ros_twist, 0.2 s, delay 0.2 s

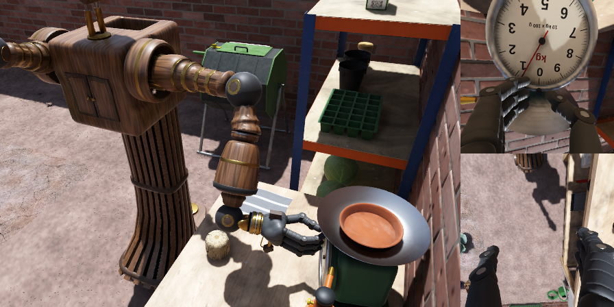R 666 43 1363, 0 0 -100, 0 100 0, 126, tips 0 -75 145, 23 74 147, 0 74 147, -23 74 147. L 322 844 1080, -23 97 -11, -97 -23 1, 25, tips 0 22 145, 23 -21 146, 0 -21 146, -23 -21 146. Camera 966 909 1786, -74 -35 -58, -40 91 -4

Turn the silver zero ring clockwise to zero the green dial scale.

right_twist: {linear: {x: 0.002, y: 0.002, z: -0.001}, angular: {x: 0.00, y: 0.00, z: 0.01}}
right_gripper: {position: 0.126}
right_thumb: {thumb_x: 0.000, thumb_y: 0.000, thumb_z: 0.000}
right_index: {index_x: 0.000, index_y: 0.000, index_z: 0.000}
right_middle: {middle_x: 0.000, middle_y: 0.000, middle_z: 0.000}
right_ring: {ring_x: 0.000, ring_y: 0.000, ring_z: 0.000}
left_twist: {linear: {x: 0.042, y: 0.015, z: -0.001}, angular: {x: -0.25, y: 0.20, z: -0.04}}
left_gripper: {position: 0.026}
left_thumb: {thumb_x: 0.000, thumb_y: 0.000, thumb_z: 0.000}
left_index: {index_x: 0.000, index_y: 0.000, index_z: 0.000}
left_middle: {middle_x: 0.000, middle_y: 0.000, middle_z: 0.000}
left_ring: {ring_x: 0.000, ring_y: 0.000, ring_z: 0.000}
